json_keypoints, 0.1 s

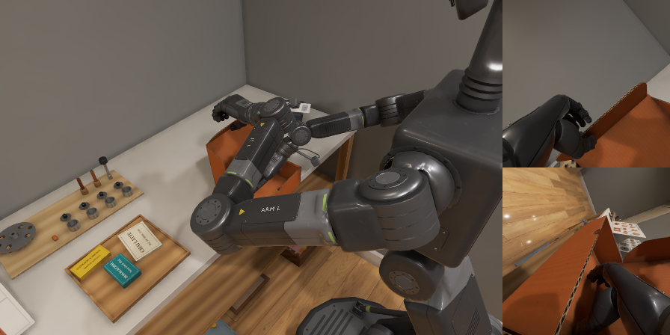R 505 -42 834, 45 6 -89, -6 100 4, 88, tips 9 -4 124, 17 99 125, 4 98 125, -13 99 122, -28 97 106. L 558 31 1104, 58 2 -82, -81 10 -57, 24, tips 15 -27 124, 21 -66 126, 4 -66 125, -12 -66 122, -27 -68 109. Base. Camera -68 613 1639, 52 -56 -64, -75 -66 -5
{"right": {"points": [450.4, -48.8, 941.1, 507.8, -95.4, 832.3, 501.5, 11.9, 836.2], "thumb": [8.7, -4.3, 124.0], "index": [17.3, 99.0, 124.6], "middle": [3.8, 97.6, 125.5], "ring": [-12.5, 98.8, 121.7], "little": [-27.7, 97.4, 106.0]}, "left": {"points": [488.3, 29.0, 1202.0, 539.8, 33.4, 1091.5, 575.3, 28.9, 1116.5], "thumb": [14.9, -27.2, 124.2], "index": [21.0, -65.8, 125.7], "middle": [4.3, -66.0, 125.1], "ring": [-12.3, -65.9, 121.9], "little": [-27.3, -68.4, 108.8]}, "base": [0.0, 0.0, 0.000]}

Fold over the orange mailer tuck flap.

{"right": {"points": [450.3, -48.2, 938.3, 510.5, -96.0, 832.0, 504.3, 9.8, 833.8], "thumb": [14.6, -2.9, 124.8], "index": [21.3, 97.1, 125.7], "middle": [3.9, 97.1, 125.5], "ring": [-12.5, 99.0, 121.6], "little": [-28.0, 97.8, 105.2]}, "left": {"points": [472.2, 28.3, 1229.0, 520.5, 33.1, 1116.4, 561.5, 28.0, 1145.0], "thumb": [14.9, -23.3, 124.3], "index": [20.7, -69.2, 125.7], "middle": [4.3, -69.2, 125.1], "ring": [-12.3, -69.4, 121.9], "little": [-27.3, -71.5, 108.8]}, "base": [0.0, 0.1, 0.000]}
